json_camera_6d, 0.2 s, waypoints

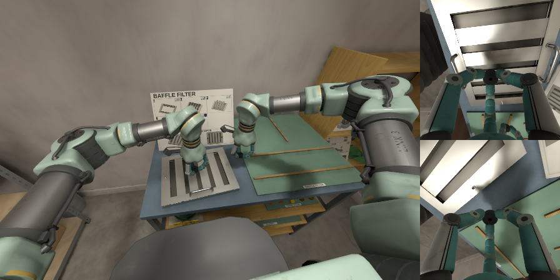R 138 64 635, 0 73 68, 81 -40 42, 22, tips 0 -19 146, 16 9 146, -16 9 146. L -61 118 577, 0 73 69, -61 -54 58, 21, tips 0 20 146, 16 -9 146, -16 -8 146. Base. Camera 1431, 0 -73 -69
{"right": {"position": [0.138, 0.064, 0.635], "rotation": [-0.581, -0.556, 0.594, 0.814, -0.399, 0.422], "gripper": 0.022, "thumb": [0.000, -0.019, 0.146], "index": [0.016, 0.009, 0.146], "middle": [-0.016, 0.009, 0.146]}, "left": {"position": [-0.061, 0.118, 0.577], "rotation": [-0.792, 0.419, -0.444, -0.610, -0.543, 0.577], "gripper": 0.021, "thumb": [0.000, 0.020, 0.146], "index": [0.016, -0.009, 0.146], "middle": [-0.016, -0.008, 0.146]}, "base": [0.000, 0.000, 0.000]}

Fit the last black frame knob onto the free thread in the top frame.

{"right": {"position": [0.128, 0.066, 0.632], "rotation": [-0.648, -0.520, 0.556, 0.762, -0.444, 0.472], "gripper": 0.007, "thumb": [0.000, -0.011, 0.143], "index": [0.004, 0.001, 0.139], "middle": [-0.003, 0.003, 0.140]}, "left": {"position": [-0.074, 0.118, 0.578], "rotation": [-0.749, 0.453, -0.483, -0.662, -0.514, 0.546], "gripper": 0.007, "thumb": [0.000, 0.010, 0.141], "index": [0.006, -0.003, 0.141], "middle": [-0.006, -0.002, 0.141]}, "base": [0.000, 0.000, 0.000]}
